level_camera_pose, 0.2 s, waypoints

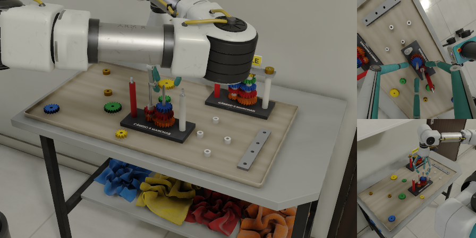R -38 581 1054, 0 100 0, -100 0 -4, 53, tips 0 -32 199, 30 18 199, -27 17 199. Base. Camera 739, 0 55 83, 100 0 0
R491645513500600500400500496053t500500500i500500500m500500500 B500500500

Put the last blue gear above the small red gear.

R483635513500600500400500495056t500498501m498500500
